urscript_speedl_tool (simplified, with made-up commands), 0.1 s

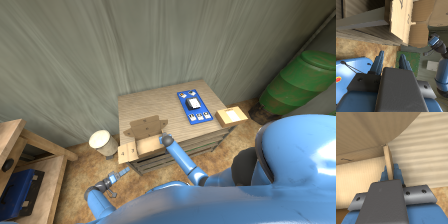R -36 864 411, -17 83 54, 95 0 30, 13. L -301 905 170, 64 42 64, 50 -86 6, 44. Base. Head -17 52. Camera 1691, 0 79 62, 100 0 0

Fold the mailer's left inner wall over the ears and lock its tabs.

right: speedl(in_tool([0.000, 0.000, 0.000, 0.00, 0.00, 0.00]), a=5)
right: rq_move(255)
left: speedl(in_tool([0.012, -0.064, -0.014, -0.03, 0.35, -0.33]), a=5)
left: rq_move(135)
set_base([0.000, 0.000, 0.00])
set_head([0.00, 0.00])
